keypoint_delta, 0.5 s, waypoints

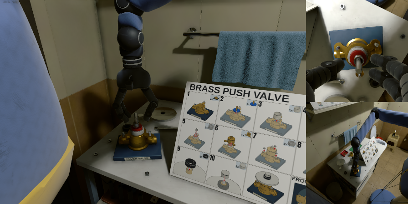R -72 334 617, -1 100 1, -99 -1 14, 47, tips 0 -35 176, 15 34 178, -15 34 178. Camera 1276, -2 42 91, 100 4 0

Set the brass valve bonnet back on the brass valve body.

R555440528535501501465501496t500482500i500517500m500518500
